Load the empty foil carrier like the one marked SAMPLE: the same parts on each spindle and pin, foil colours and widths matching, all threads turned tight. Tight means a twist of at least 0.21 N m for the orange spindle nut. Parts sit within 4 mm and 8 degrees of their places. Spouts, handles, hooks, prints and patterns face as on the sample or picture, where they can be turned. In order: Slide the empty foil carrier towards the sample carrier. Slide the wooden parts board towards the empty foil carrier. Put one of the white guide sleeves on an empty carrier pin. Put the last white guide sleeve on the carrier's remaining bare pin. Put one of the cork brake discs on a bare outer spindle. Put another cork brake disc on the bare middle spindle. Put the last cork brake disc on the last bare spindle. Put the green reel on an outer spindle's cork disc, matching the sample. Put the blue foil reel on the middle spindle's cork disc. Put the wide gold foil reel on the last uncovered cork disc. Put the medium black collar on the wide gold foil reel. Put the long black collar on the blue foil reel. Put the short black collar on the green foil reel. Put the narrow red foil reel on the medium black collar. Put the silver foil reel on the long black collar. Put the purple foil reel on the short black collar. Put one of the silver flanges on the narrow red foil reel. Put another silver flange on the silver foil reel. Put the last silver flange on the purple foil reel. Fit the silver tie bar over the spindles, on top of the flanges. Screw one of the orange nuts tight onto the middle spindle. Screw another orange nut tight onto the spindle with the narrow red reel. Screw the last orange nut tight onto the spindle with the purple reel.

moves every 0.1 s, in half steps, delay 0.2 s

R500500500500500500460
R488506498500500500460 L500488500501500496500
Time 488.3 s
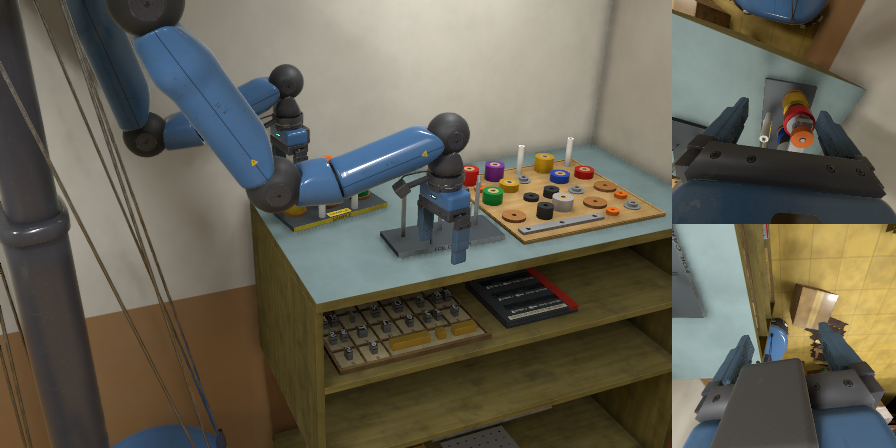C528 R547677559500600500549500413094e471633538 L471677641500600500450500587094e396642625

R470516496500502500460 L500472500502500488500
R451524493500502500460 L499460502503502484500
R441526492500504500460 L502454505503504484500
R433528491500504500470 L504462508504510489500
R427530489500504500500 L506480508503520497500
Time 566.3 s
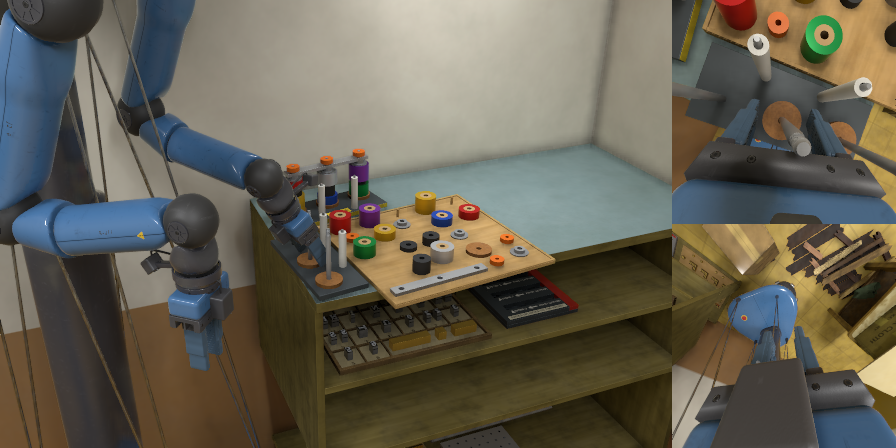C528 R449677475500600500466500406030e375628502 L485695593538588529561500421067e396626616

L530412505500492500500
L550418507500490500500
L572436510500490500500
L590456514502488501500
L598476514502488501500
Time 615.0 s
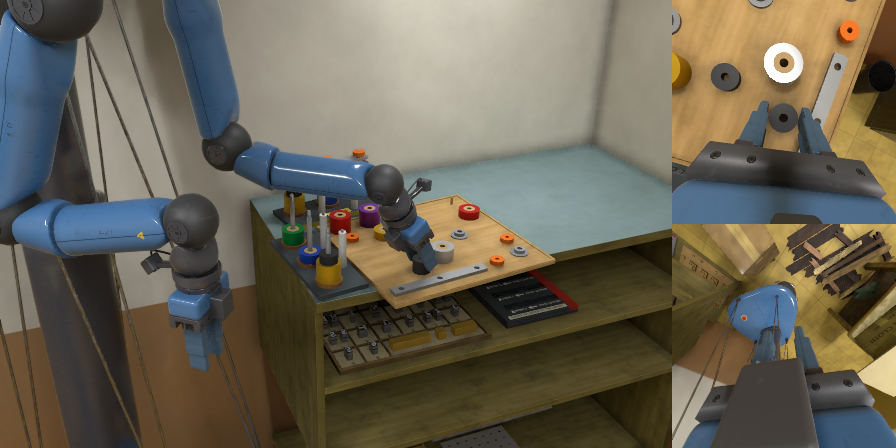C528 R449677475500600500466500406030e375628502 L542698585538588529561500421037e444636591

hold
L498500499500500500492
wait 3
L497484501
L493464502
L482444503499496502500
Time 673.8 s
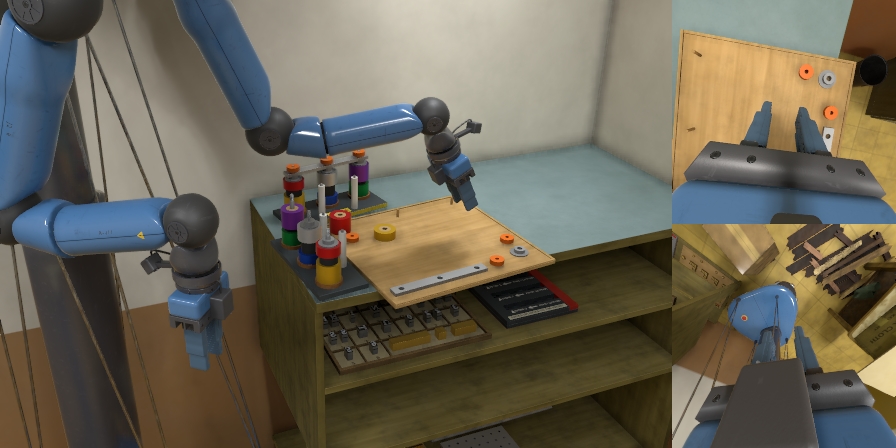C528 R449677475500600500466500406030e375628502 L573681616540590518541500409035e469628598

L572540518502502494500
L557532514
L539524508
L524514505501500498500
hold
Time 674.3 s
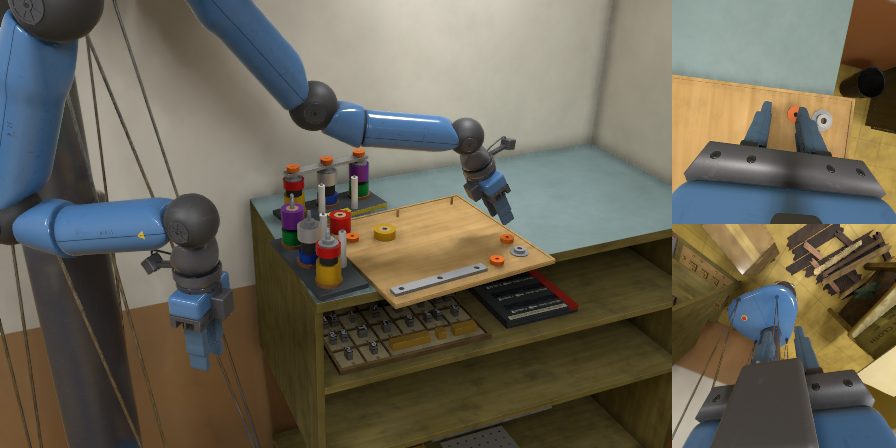C528 R449677475500600500466500406030e375628502 L591691620543588519540500408035e489616601

L502500501
hold
hold
B500501499
B497505489
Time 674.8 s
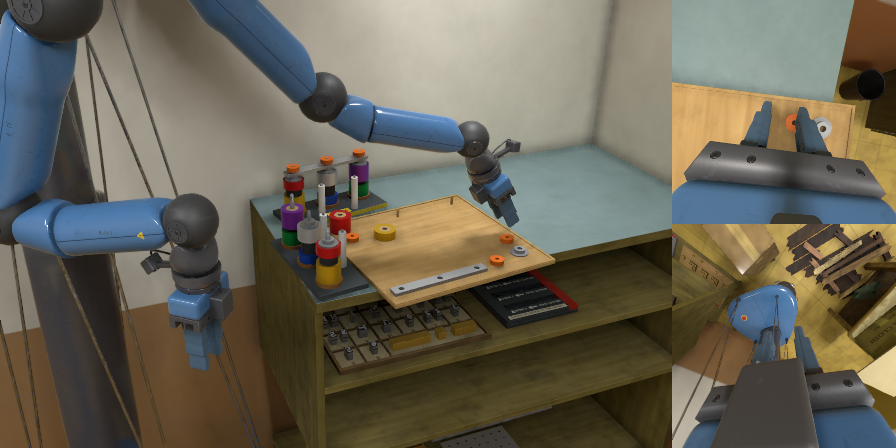C528 R449677475500600500466500406030e375628502 L592692621544588519540500408035e491615601

B493513472
B489519458
B489521456
B491516466
B496508483
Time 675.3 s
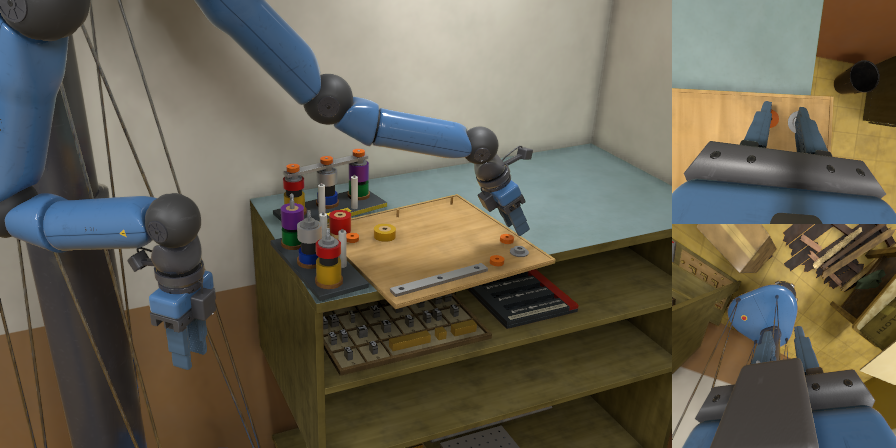C528 R439677478500600500456500410030e368628513 L597692607546588514530500405035e494615599

hold
L504502490
hold
hold
hold
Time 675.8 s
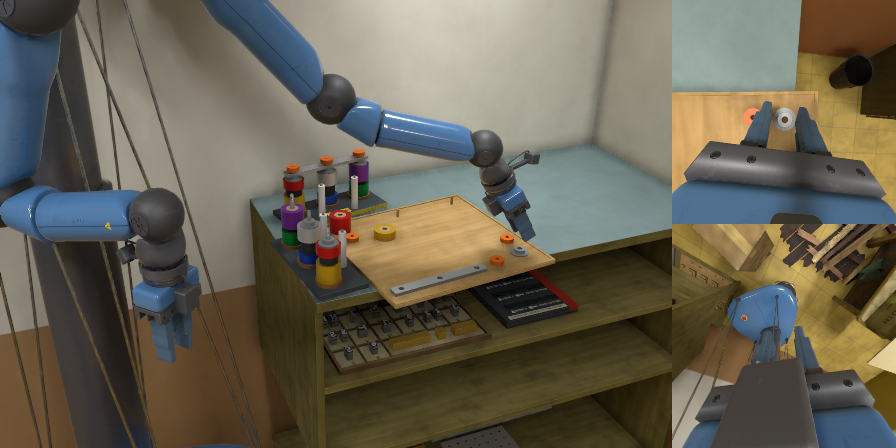C528 R437677479500600500453500412030e366628516 L598692603546588513527500404035e495615598

hold
hold
hold
hold
hold
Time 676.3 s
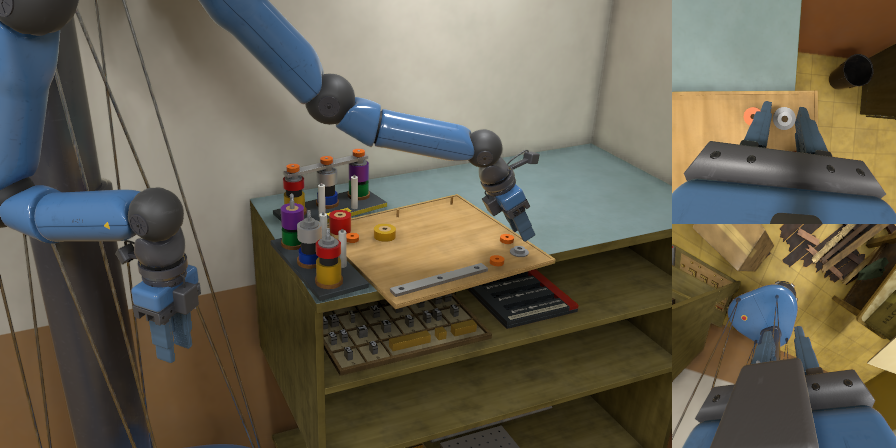C528 R436676480500600500453500412030e366628516 L598692604546588513527500404035e495615598

hold
hold
hold
hold
L498506498
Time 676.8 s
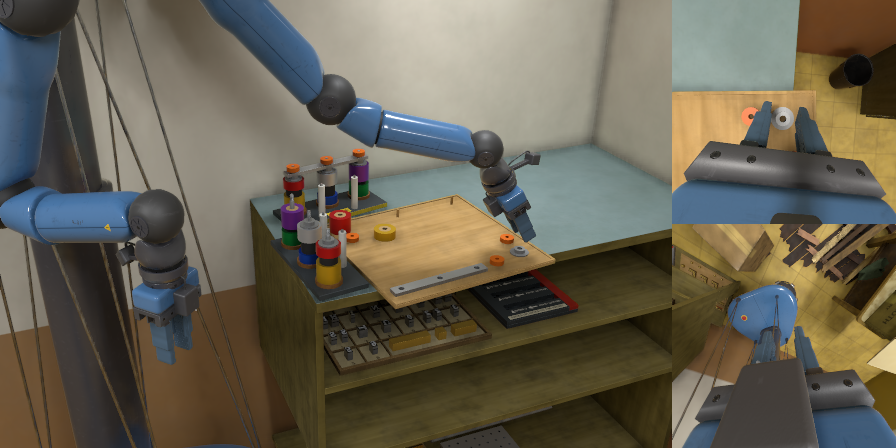C528 R437677479500600500453500412030e366628516 L598692604546588513527500404035e495615598

L497510493500502500500
L499508494
hold
hold
hold
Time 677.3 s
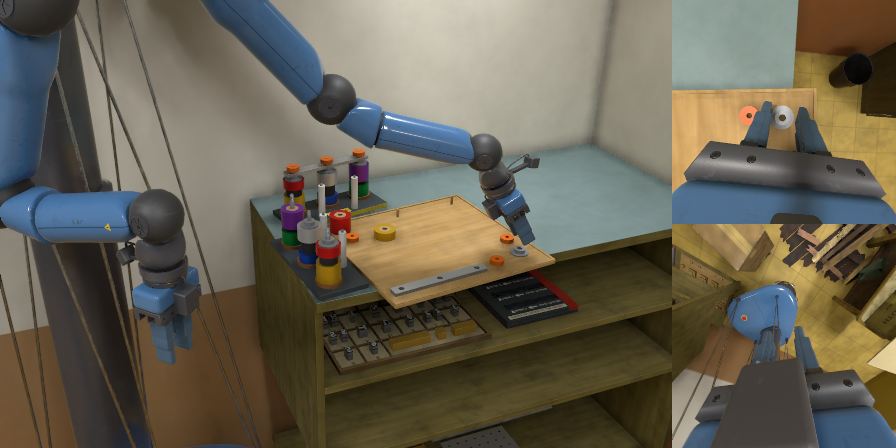C528 R437677479500600500453500412030e366628516 L598694603546588512526500403035e495614598

hold
hold
L500514498
L500528498
L502530498
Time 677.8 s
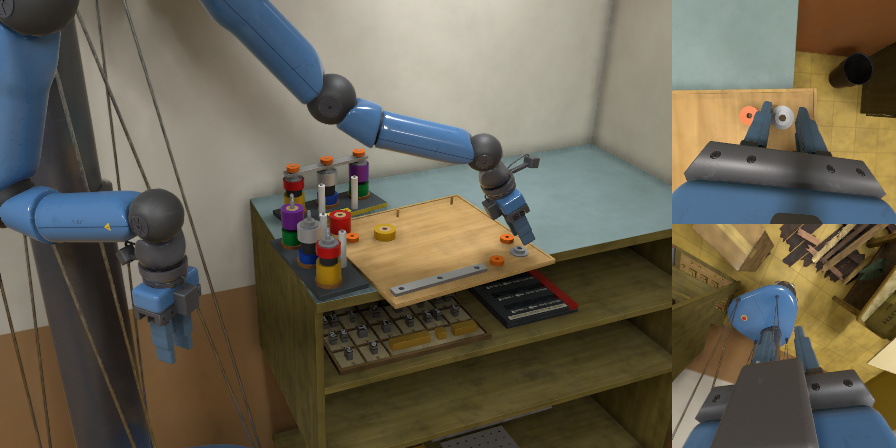C528 R437677479500600500453500412030e366628516 L598695603546588512526500403035e496614598

L500524500
L500512500
hold
hold
L498498500502500500482
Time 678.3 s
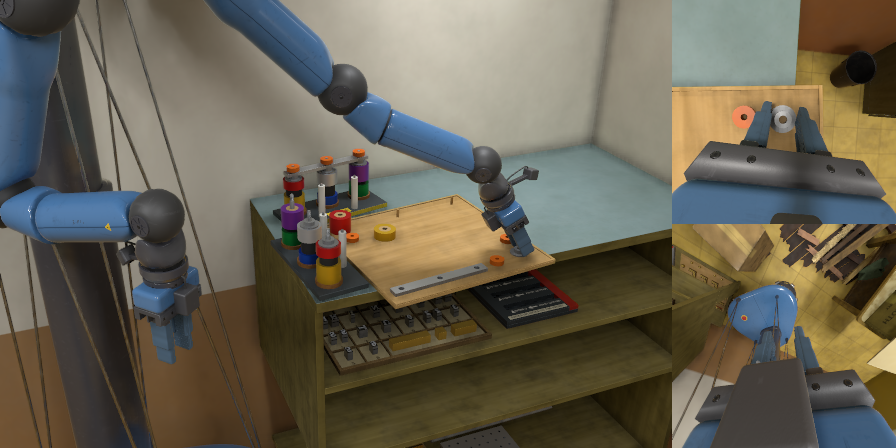C528 R437677479500600500453500412030e366628516 L598700603546588512526500403035e501609598

hold
L500500500
hold
hold
hold
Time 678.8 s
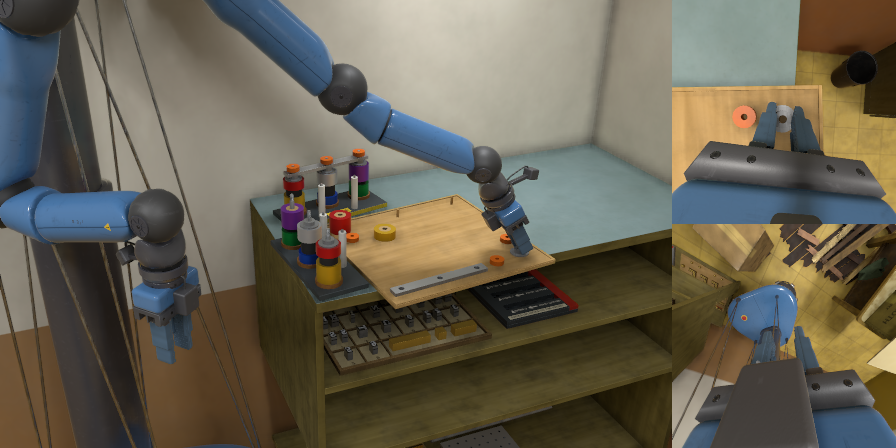C528 R437677479500600500453500412030e366628516 L598700603546588513526501403023e501609597

L498500500500500500492
hold
L500500500
hold
hold
L489488502498500500500
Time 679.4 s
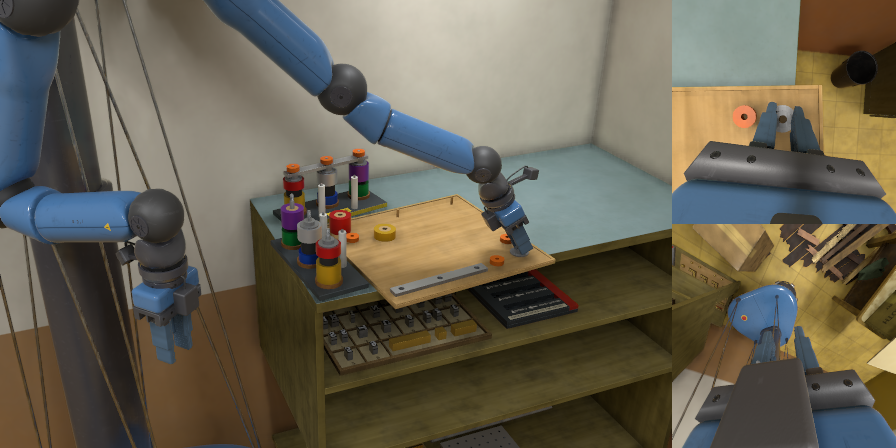C528 R437677479500600500453500412030e366628516 L598700603546588513526501403023e501609597

L477472502498498500500
L459464503498494500500
L442460505500492500500
L430458507500490500500
L420452507500486500500
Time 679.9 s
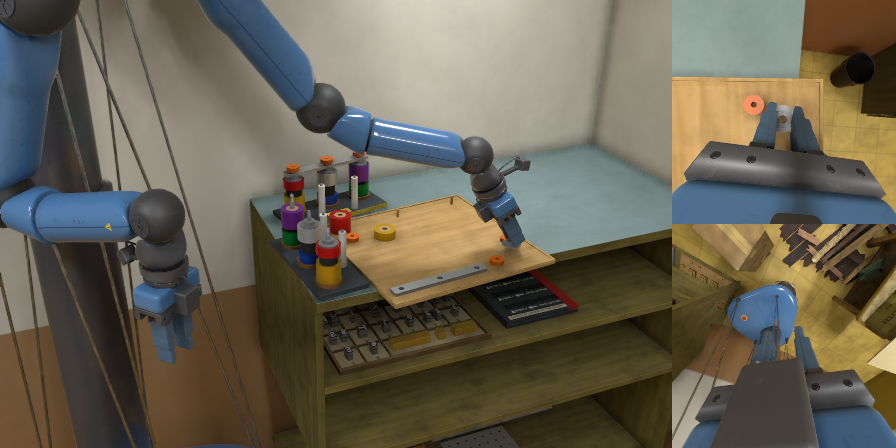C528 R437677479500600500453500412030e366628516 L590693603546588514529500404023e485622598

L409450509500482500500
L405450510500482500500
L403450510502480500500
L401450510502478502500
L401454510500478502500
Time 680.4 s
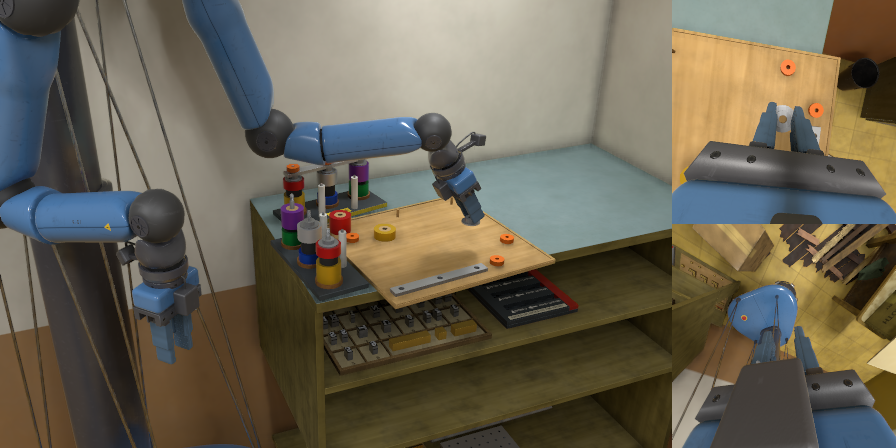C528 R437677479500600500453500412030e366628516 L565679606544588521544499410023e460633598

L401458510500478500500
L399460509500478500500
L397464511500476502500
L395470511500476502500
L393480510502478502500
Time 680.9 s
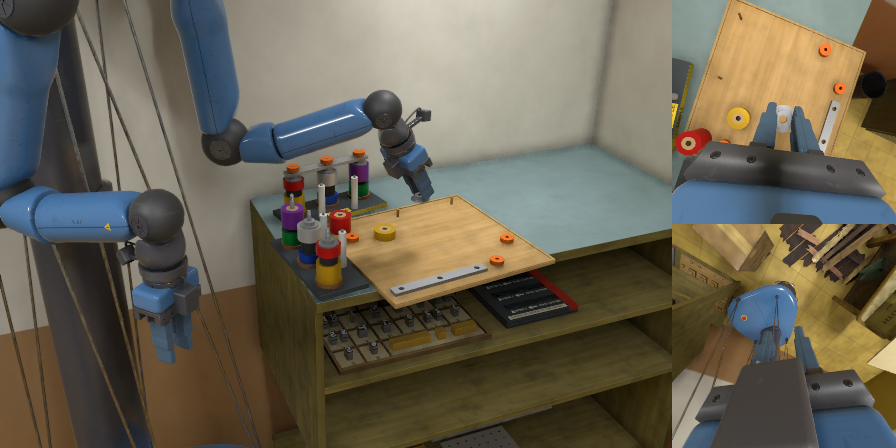C528 R437677479500600500453500412030e366628516 L538668608538588529562499421023e438636600

L393488510502478500500
L391496510500478500500
L389500510500478502500
L391504510500480502500
L393504510500482500500
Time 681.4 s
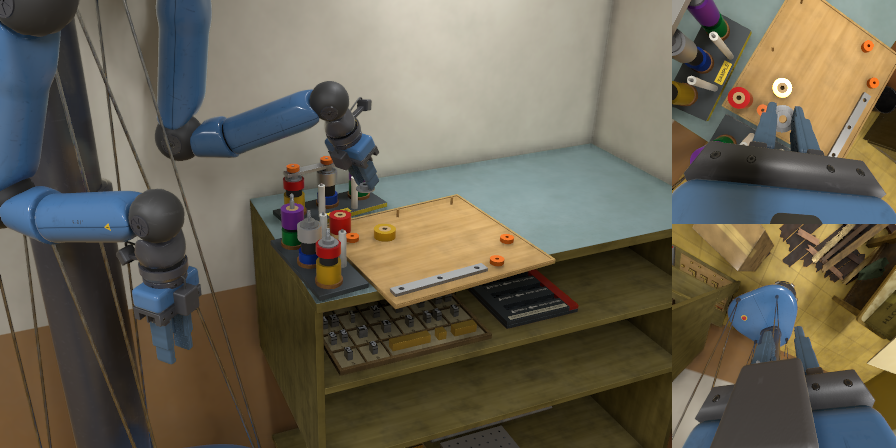C528 R437677479500600500453500412030e366628516 L508664611531588536576499435023e414633604

L393504509500482500500
L401504508500484500500
L418504507500488502500
L438504506500492502500
L459504503
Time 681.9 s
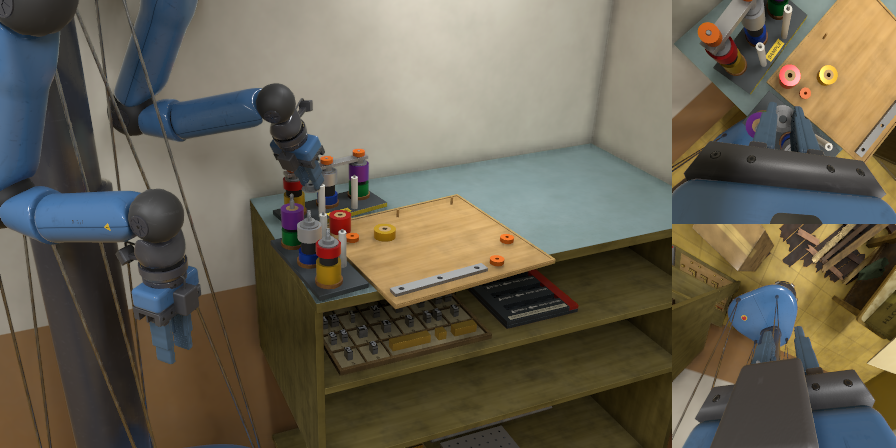C528 R436677479500600500453500412030e366628516 L481665613525588540585499448023e391623615

L477502502500498500500
L490500500
L498500500
hold
hold
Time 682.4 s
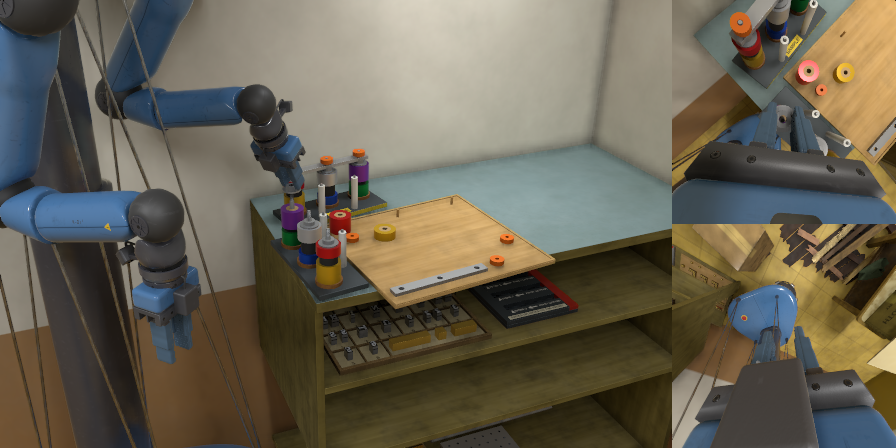C528 R437677479500600500453500412030e366628516 L474666614524588541586499449023e386619620

hold
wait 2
L499504496
L495510493
L497516495
L498522498
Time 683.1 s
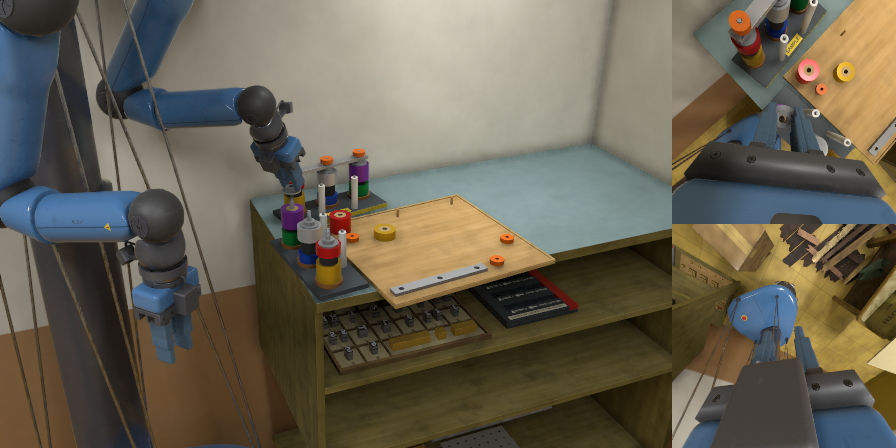C528 R437677479500600500453500412030e366628516 L474667613524588541586499449023e387619622

L500528500
L500534500
L500530500
L498522500500500502512
L498512500
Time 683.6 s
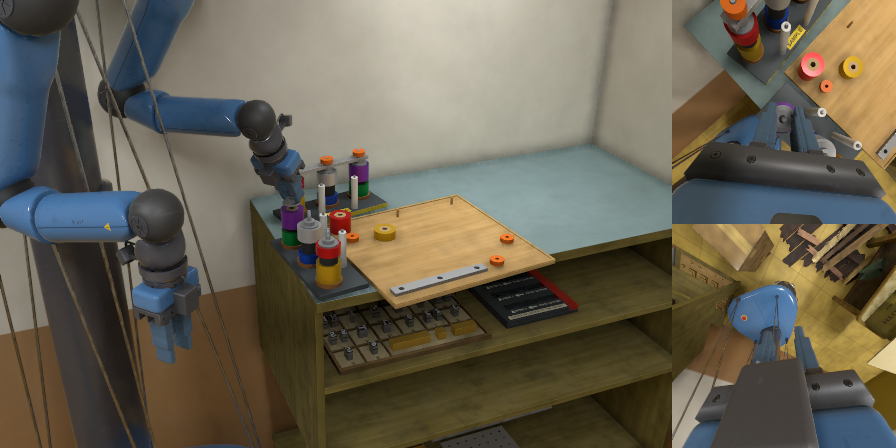C528 R437677479500600500453500412030e366628516 L474675613525588541586499449023e387619622

hold
hold
hold
hold
hold
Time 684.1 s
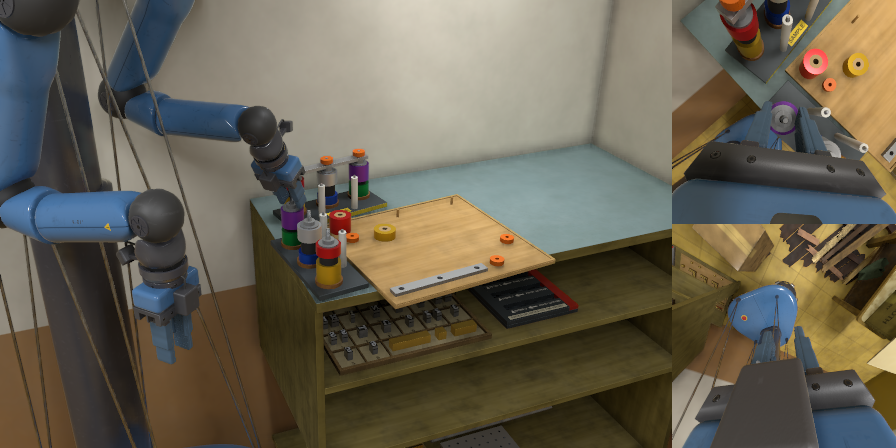C528 R437677479500600500453500412030e366628516 L474676613524588541586500449035e387619622

hold
L500480500
L504462499500502500500
L518448491498506502500
L536442480493508505500
L562452468491512507500
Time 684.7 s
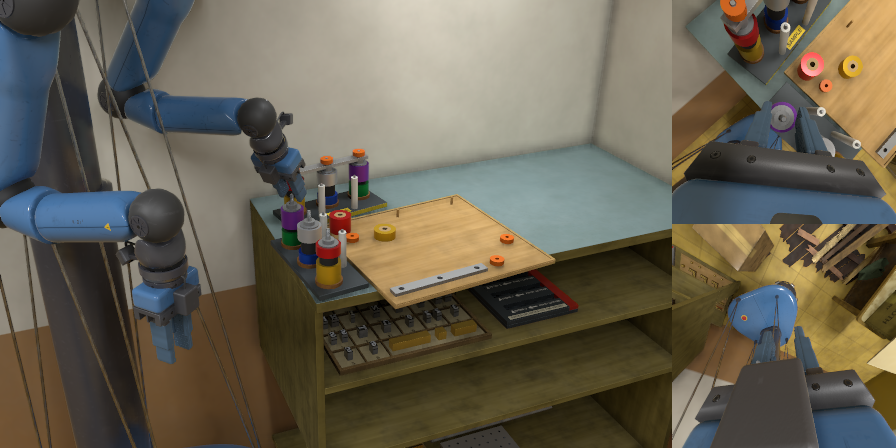C528 R437677479500600500453500412030e366628516 L475669612524589539585500448035e388620621

L584468457491516507500
L595486451488518508500
L597498451488518510500
L595510453488518510500
L591522452488520512500
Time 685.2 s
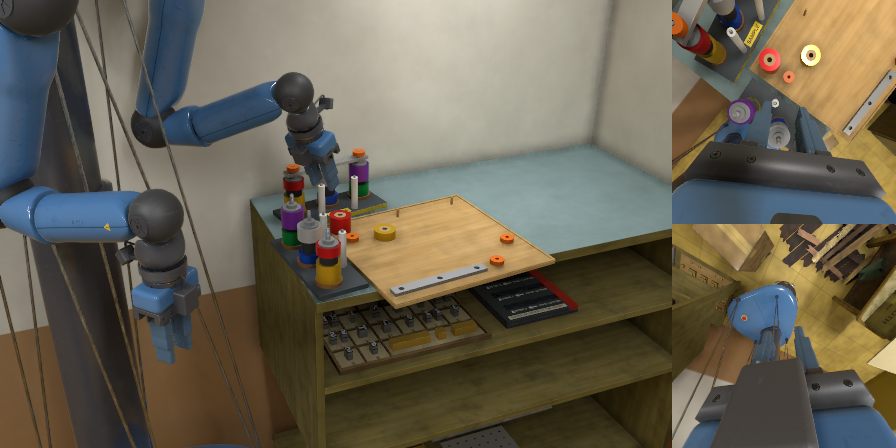C528 R437677479500600500453500412030e366628516 L497662601522594527577500436035e412633607

L587532454486522512500
L585540455486522512500
L582548457488520512500
L580552459490520512500
L578556458490520512500
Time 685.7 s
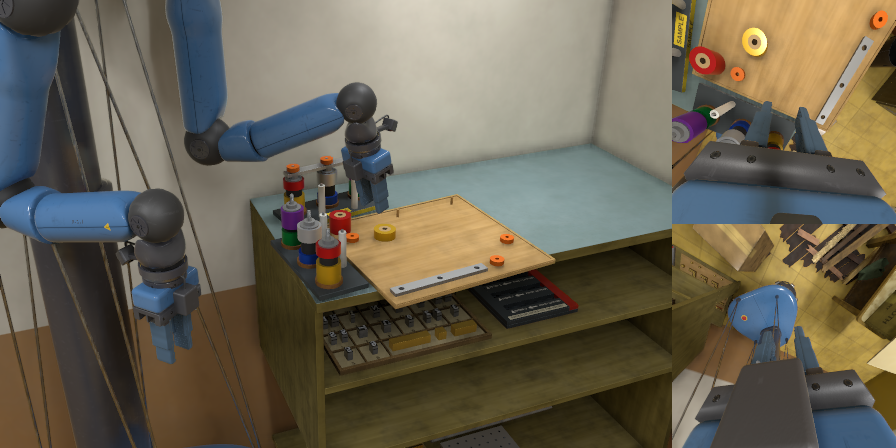C528 R437677479500600500453500412030e366628516 L521671588514598512563501422035e439636599

L576558460490518512500
L573560464492516511500
L568560467494514509500
L556552471495512507500
L544542477495508505500
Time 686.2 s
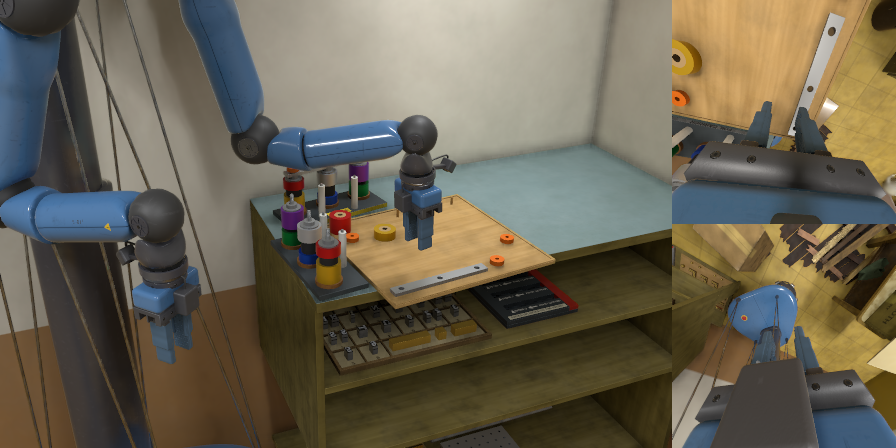C528 R437677479500600500453500412030e366628516 L542688578503600503549501413035e462632594

L529530485498506502500
L518518491
L507508495
L502500498500500500500
L498500500
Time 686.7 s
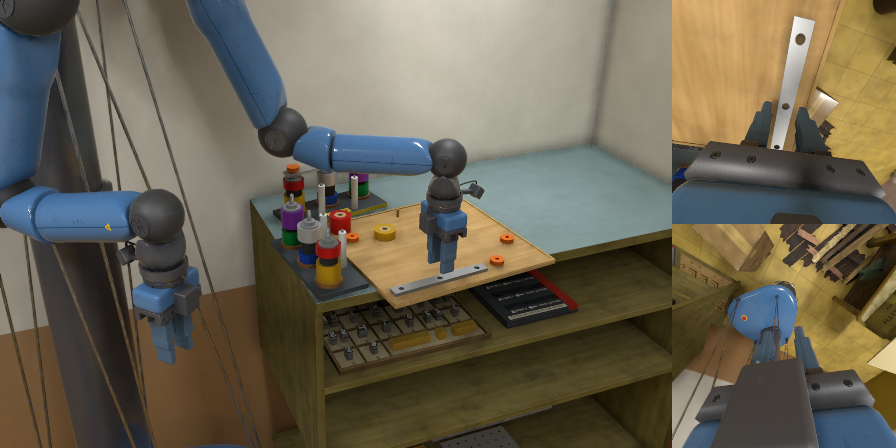C528 R437677479500600500453500412030e366628516 L550695574501600501544501410035e472629591

hold
hold
hold
L498510500498500500500
L498520498
L498528498
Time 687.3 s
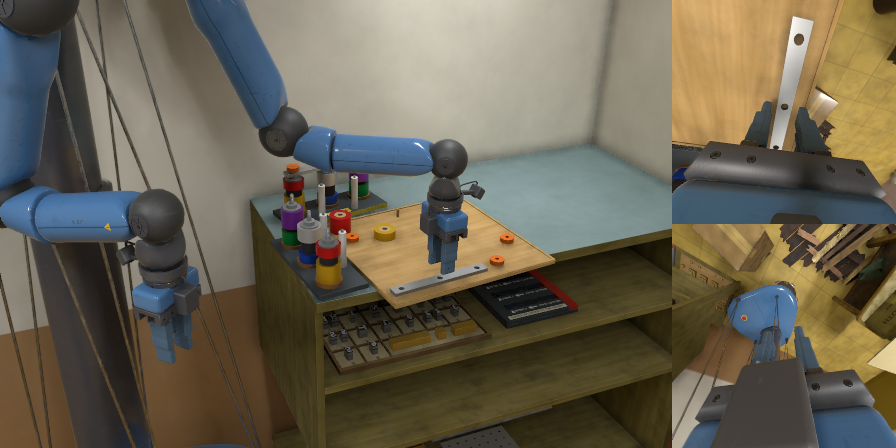C528 R437677479500600500453500412030e366628516 L550696574500600500544500410035e472629591

L500528498
L500522498498500500500
L500512500
L500506500
hold
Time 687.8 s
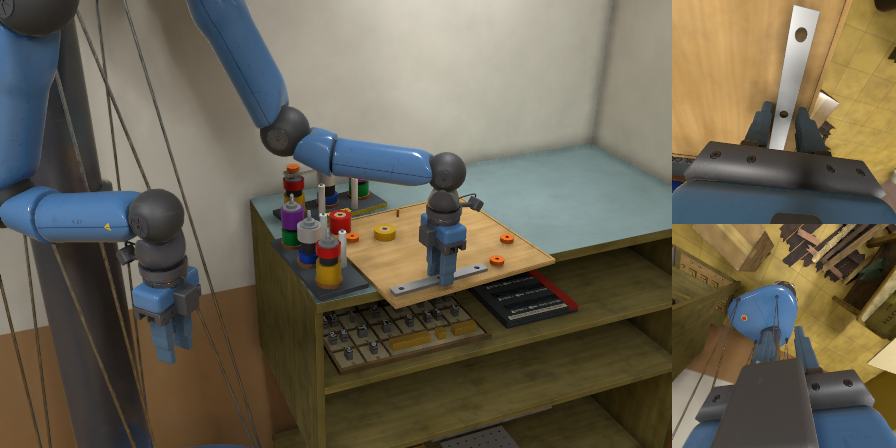C528 R437677479500600500453500412030e366628516 L550702573500600499544499410035e473628591

hold
L500498500500500500477
hold
hold
hold
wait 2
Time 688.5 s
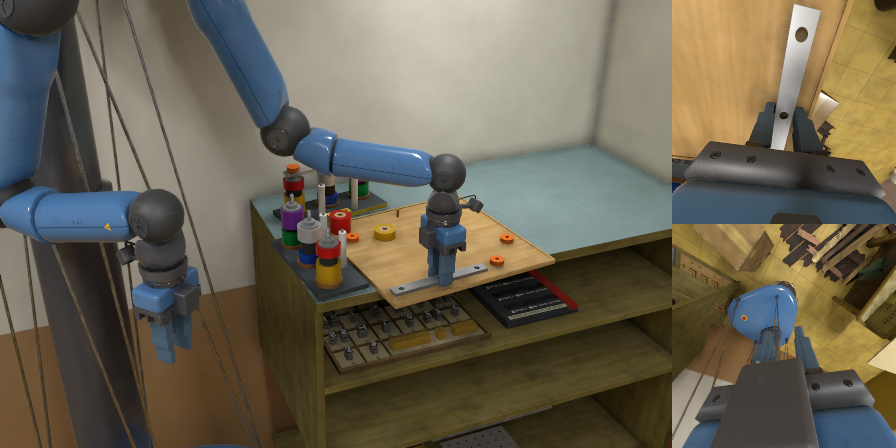C528 R437677479500600500453500412030e366628516 L550702573500600499544499410024e473628591

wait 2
L491484503502498500500
L481466505502492500500
L462448510500476500500
L445436515500462502500
L434430517500452502500
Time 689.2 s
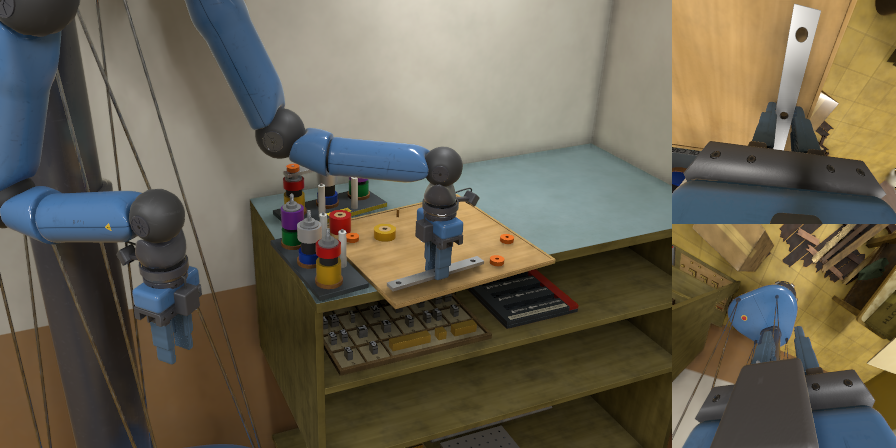C528 R437677479500600500453500412030e366628516 L546696574501600500552500415024e467631592

L434432519500448500500
L434438519500444502500
L436442518500444502500
L439446516500444500500
L436450518500444500500
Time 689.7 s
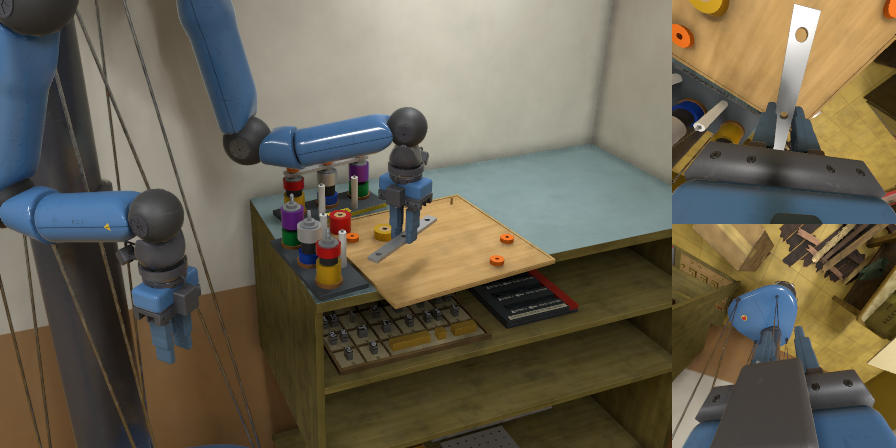C528 R437677479500600500453500412030e366628516 L528678579501600500586499449024e451635596

L432456519499444496500
L428464518497444491500
L421478521497444493500
L417490523496446499500
L413498524497448506500
